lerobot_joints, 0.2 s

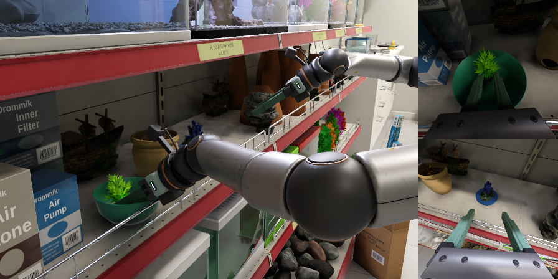R joints 86 55 -80 107 -129 57 49, 608 -212 139, 80 17 -57, 21 -98 0, 65. L joints 80 39 -90 78 -143 45 62, 707 244 27, 82 0 -57, 0 -100 0, 22. Torso joints 248. Camera 218 785 369, 46 -84 -29, -88 -48 0
{"right_j1.pos": 86.4, "right_j2.pos": 54.8, "right_j3.pos": -79.6, "right_j4.pos": 106.9, "right_j5.pos": -128.5, "right_j6.pos": 56.9, "right_j7.pos": 49.0, "right_grip.pos": 81, "left_j1.pos": 80.1, "left_j2.pos": 39.4, "left_j3.pos": -90.1, "left_j4.pos": 77.5, "left_j5.pos": -143.3, "left_j6.pos": 44.5, "left_j7.pos": 62.4, "left_grip.pos": 28, "t1.pos": 248.0}

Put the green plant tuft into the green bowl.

{"right_j1.pos": 86.4, "right_j2.pos": 54.8, "right_j3.pos": -79.6, "right_j4.pos": 106.9, "right_j5.pos": -128.5, "right_j6.pos": 56.9, "right_j7.pos": 49.0, "right_grip.pos": 81, "left_j1.pos": 79.3, "left_j2.pos": 38.6, "left_j3.pos": -90.0, "left_j4.pos": 76.2, "left_j5.pos": -144.0, "left_j6.pos": 43.7, "left_j7.pos": 62.6, "left_grip.pos": 26, "t1.pos": 248.1}
